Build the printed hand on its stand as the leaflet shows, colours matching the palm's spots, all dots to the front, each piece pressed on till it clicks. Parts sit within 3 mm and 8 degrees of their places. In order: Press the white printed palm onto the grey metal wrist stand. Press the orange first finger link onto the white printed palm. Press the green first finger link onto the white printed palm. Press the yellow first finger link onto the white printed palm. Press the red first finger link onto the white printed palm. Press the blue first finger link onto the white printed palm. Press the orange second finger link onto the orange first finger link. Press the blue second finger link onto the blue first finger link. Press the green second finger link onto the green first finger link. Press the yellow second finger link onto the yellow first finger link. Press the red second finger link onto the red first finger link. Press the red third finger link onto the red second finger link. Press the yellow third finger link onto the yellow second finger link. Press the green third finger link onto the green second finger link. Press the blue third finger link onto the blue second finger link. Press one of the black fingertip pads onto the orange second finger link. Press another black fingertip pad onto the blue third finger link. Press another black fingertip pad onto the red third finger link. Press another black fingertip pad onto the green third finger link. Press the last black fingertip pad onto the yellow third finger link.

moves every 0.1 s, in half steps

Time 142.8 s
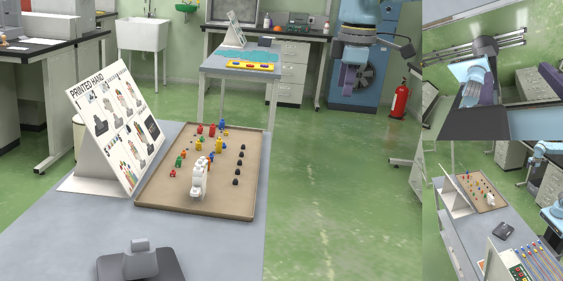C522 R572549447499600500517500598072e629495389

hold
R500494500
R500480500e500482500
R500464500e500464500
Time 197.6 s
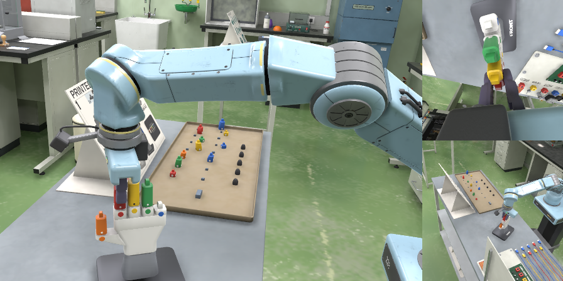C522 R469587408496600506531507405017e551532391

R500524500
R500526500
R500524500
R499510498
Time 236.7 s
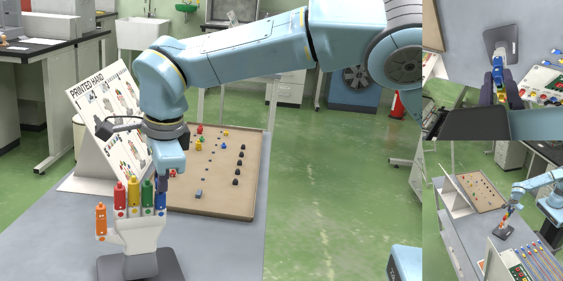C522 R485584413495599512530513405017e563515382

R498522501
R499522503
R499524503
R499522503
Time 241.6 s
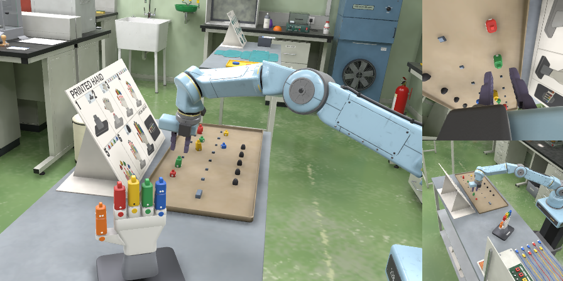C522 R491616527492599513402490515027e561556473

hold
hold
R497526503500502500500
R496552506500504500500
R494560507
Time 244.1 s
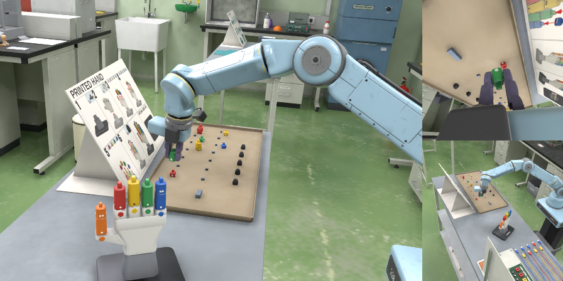C522 R487609496495599513409490541017e560536460

R493444394499528498500
R493444394499530498500
R493444392499530498500
R492446397499530498500
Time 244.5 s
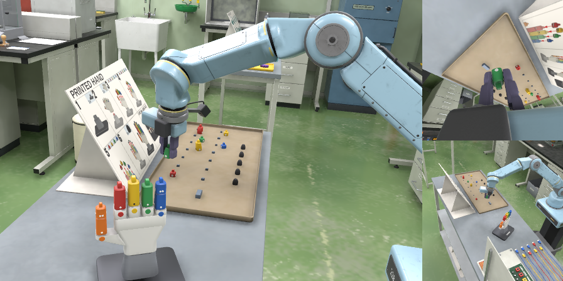C522 R486597472499599513421491560017e560524445

R492446395500530500500
R493448392500530500500
R492450390499530498500
R492452390501530497500
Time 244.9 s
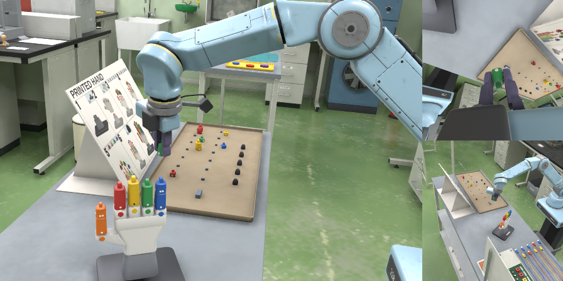C522 R484585449502599513437491577017e561517430

R492454390502528499500
R493454388502528499500
R493460388501530497500
R492468390502530499500
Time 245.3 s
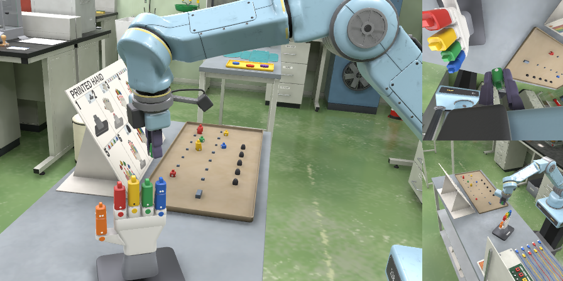C522 R482576424506599513456490589017e560514416

R493476392502528499500
R496484415500522500500
R495494443500514500500
R497498473
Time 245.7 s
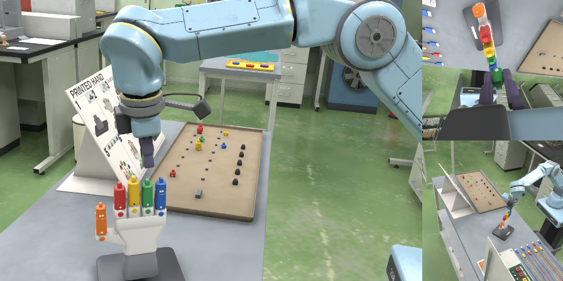C522 R481573407507599513469490595017e558516406

R500500489500502500500
hold
hold
R500520500
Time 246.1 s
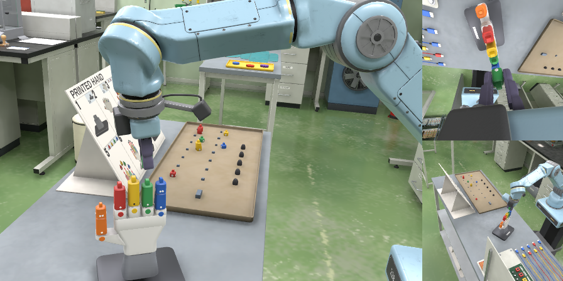C522 R481573407507599513470490595017e558516405

R500534500
R500528500
R500512500
R500508500
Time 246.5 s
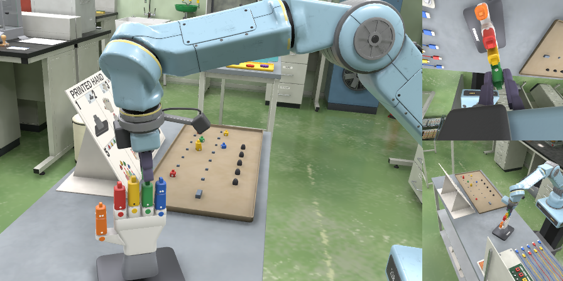C522 R481578407507599513470490595017e557516405

R500510500
R500516500
R500522500
R501522502
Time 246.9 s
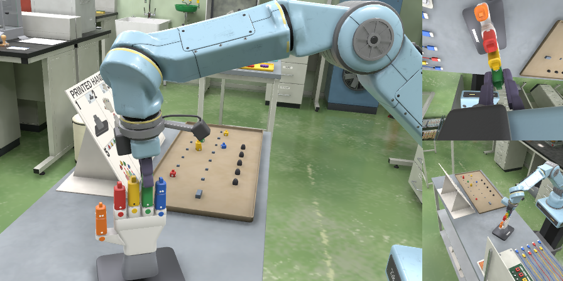C522 R481581407507599513470489595017e557517405

R501524502
hold
R501522502498500496500
R500510500
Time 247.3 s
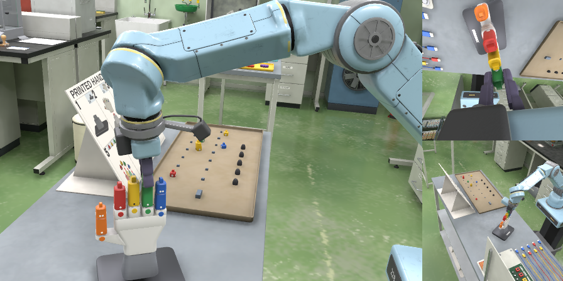C522 R481581407507599513470490595017e557517406

R500496500
R500494500
R500492500
hold
hold
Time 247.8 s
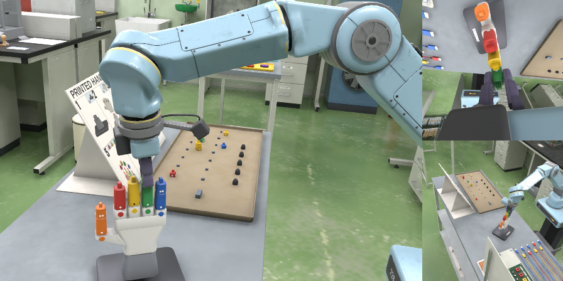C522 R481581407508599512470491595017e557517406

R500492500501500502510
hold
hold
hold
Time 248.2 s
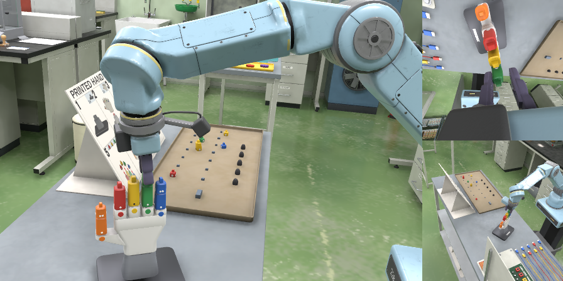C522 R481579407507599512470490595027e557516406

hold
R500500496
R499494494
R498484496
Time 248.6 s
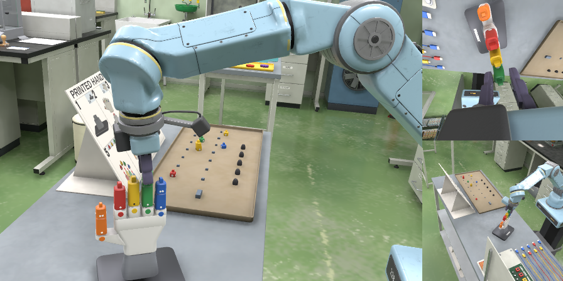C522 R481578406507599512470490595027e557516405

R500460504
R499428513
R501436543500504500500
R507482586502510499500
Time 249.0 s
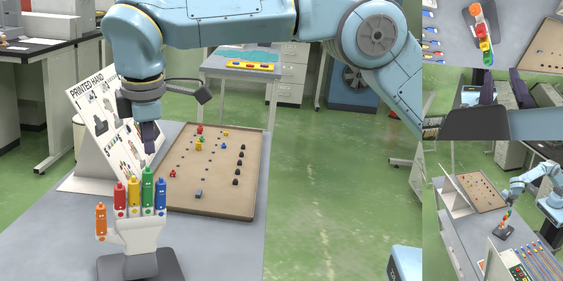C522 R482567412507599513472490595027e558515406

R510524613503520501500
R512542614502528506500
R513550610503536507500
R510554609503540507500
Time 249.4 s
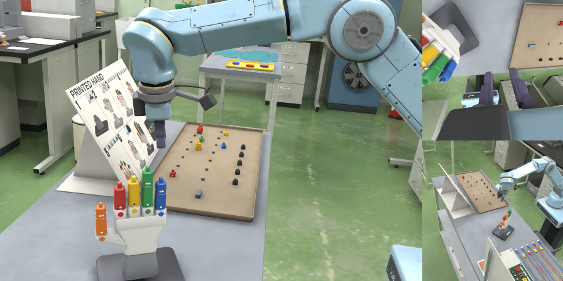C522 R484576438507599513495487599027e560514417

R509558607503540507500e494514553
R512558608505540507500e493518553
R512560608505542507500
R510558604503542507500
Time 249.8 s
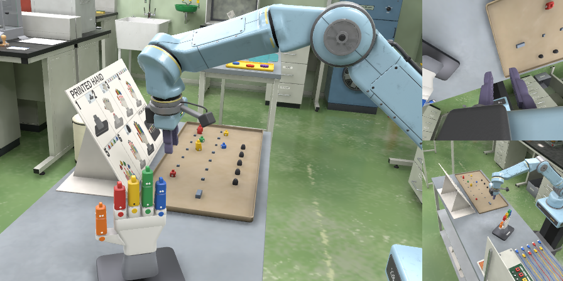C522 R487589462506599514527485595027e558518428

R512560608503544507500
R512558608503544507500
R512558608503542507500
R509556607503542507500
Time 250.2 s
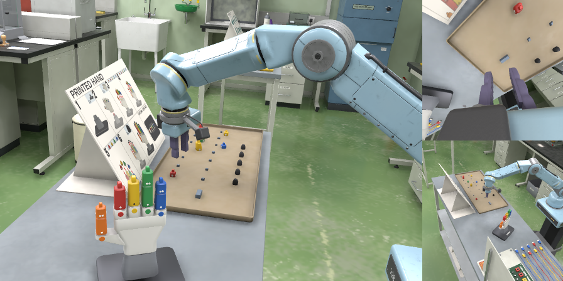C522 R489602486505599514558486580027e555528440

R511554611504544509500
R511552611504542509500
R513546610503542507500
R513540610503542507500
